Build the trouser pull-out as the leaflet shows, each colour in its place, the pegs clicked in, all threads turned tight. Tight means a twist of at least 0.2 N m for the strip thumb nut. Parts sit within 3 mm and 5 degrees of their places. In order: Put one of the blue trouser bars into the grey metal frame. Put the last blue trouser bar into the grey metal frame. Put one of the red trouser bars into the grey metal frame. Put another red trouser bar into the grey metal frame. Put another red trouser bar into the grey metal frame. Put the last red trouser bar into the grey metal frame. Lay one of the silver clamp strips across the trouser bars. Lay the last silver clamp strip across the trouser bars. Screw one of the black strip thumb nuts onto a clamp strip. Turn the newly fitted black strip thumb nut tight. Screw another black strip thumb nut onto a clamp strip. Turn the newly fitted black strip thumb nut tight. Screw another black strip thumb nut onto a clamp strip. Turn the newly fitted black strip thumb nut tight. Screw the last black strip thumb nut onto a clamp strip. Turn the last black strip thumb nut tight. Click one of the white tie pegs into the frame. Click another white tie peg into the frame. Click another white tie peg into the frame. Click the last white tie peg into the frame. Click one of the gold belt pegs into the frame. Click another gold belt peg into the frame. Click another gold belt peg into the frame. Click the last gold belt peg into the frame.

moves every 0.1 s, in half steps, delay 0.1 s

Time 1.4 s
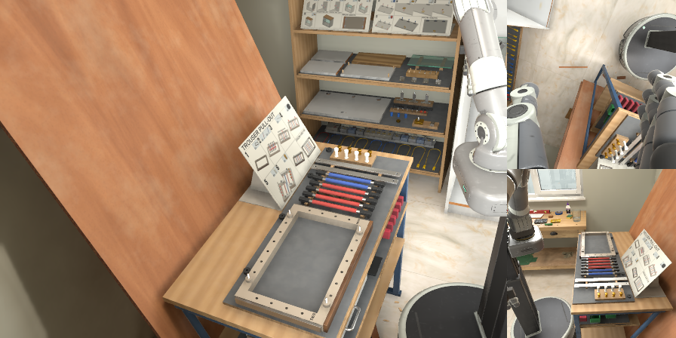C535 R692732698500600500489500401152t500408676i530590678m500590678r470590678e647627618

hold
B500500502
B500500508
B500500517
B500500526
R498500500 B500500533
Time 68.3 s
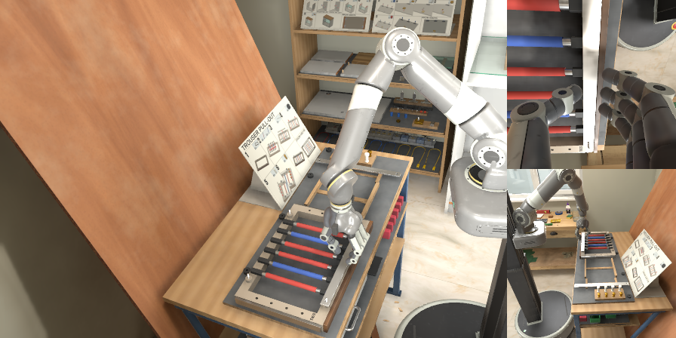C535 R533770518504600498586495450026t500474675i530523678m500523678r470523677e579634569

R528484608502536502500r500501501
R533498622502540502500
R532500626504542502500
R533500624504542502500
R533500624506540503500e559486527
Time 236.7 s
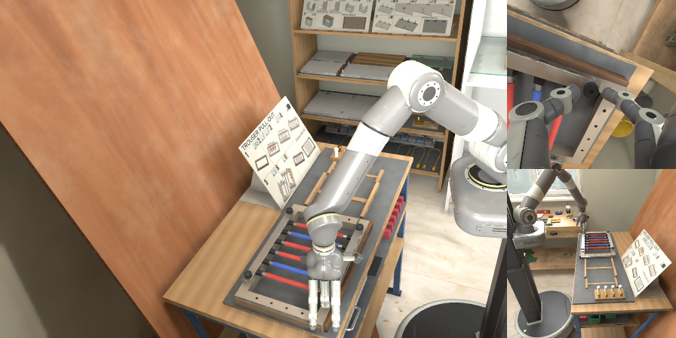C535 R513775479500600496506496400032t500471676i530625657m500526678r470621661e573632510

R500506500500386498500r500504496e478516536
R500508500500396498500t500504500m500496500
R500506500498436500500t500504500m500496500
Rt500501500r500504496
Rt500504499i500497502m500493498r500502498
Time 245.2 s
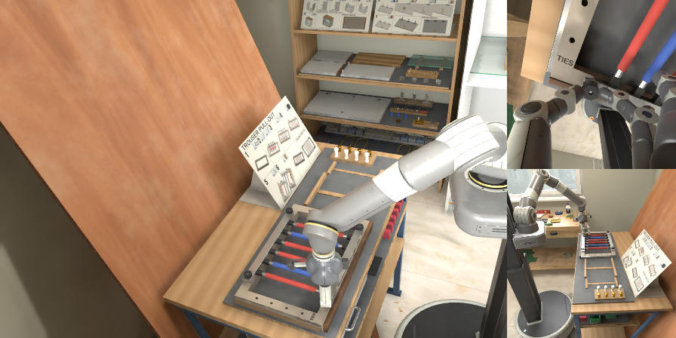C535 R513777479501600504523496597019t500477675i530596676m500519677r470595677e590648465

R502500502500614500500
R502500502500588500500t500505498m500494498
R502498502500540500500t500501500m500499500
Rt500498500m500501500
Rt500497500m500503500
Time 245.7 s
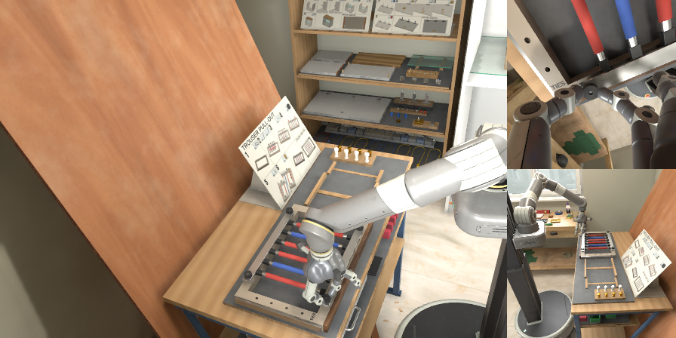C535 R513777479503600502583496556021t500476676i530596676m500520677r470595677e593656458

Rt500497500m500503500
hold
hold
R500496500500450498500t500499500i500514493m500502500r500515492
R500492500500400498500t500499500i500520489m500503501r500520488e493464525
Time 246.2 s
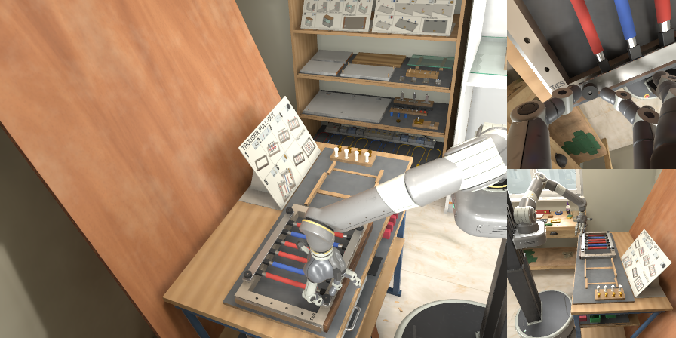C535 R513777480503600503579496561027t500473676i530596675m500523677r470595676e593656458

R500492500500386500500t500499500i500518489r500520488e495458532
R502494500500386500500i500513490r500515489
R500496500500384500500i500510492m500501500r500510492
R498498500500386500500i500508494r500507494
R500500500500386500500i500505496
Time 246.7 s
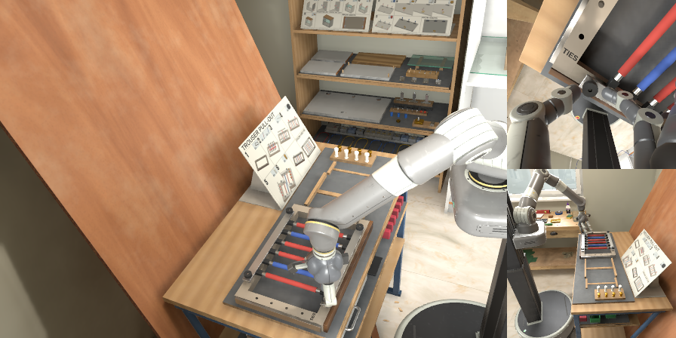C535 R513775480499600505481495598031t500472676i530621660m500526678r470621660e590645468

R500500500500386500500
R500500500498388500500i500501499r500501499
R500498502498386500500
R500498502500386500500e480478552
R502500500500386500500
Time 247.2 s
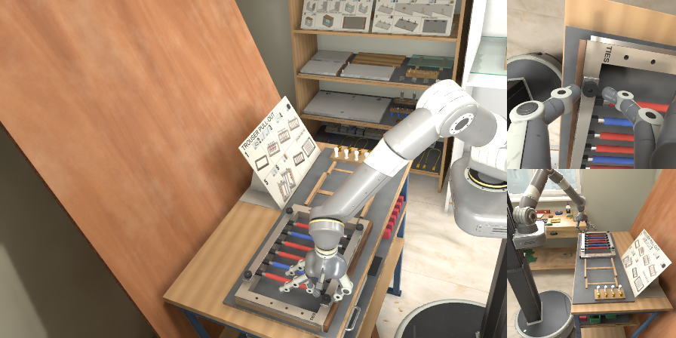C535 R513775480495600501401495515031t500472676i530623658m500526678r470624657e583634486

R502500500500388498500i500502498
R500500502500388500500
R500500502500386500500
R500500500500386498500
R498498500500388498500e477502548
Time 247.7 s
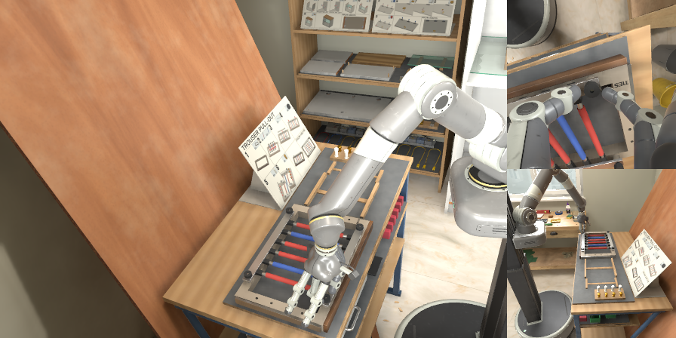C535 R513775479497600497443496418031t500472676i530623659m500526678r470624657e577632501

R500500500498388500500
R502502500498386500500
R500504502500386500500t500505500i500502498m500496500
R500508500500386500500m500495500e478516534
R500508500500396498500t500505500m500495500e481516526
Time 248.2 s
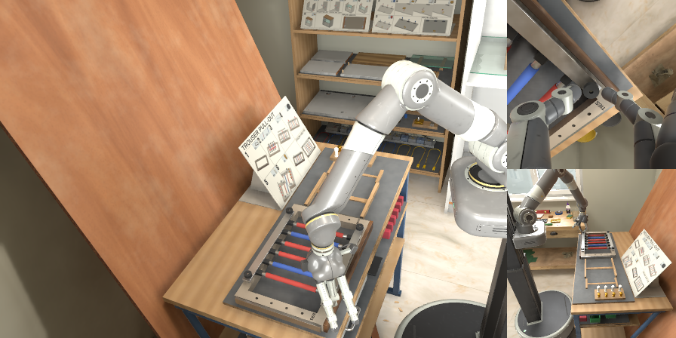C535 R513776479501600496538496408028t500474676i530622659m500525678r470624657e572633512

R500504500500436500500t500501500m500498500
Rt500504498i500501499m500495498r500498502
Rt500507497i500497502m500489496r500493506
Rt500510497i500493505m500486495r500493506
R500500500500500500500t500509497i500492506r500492506
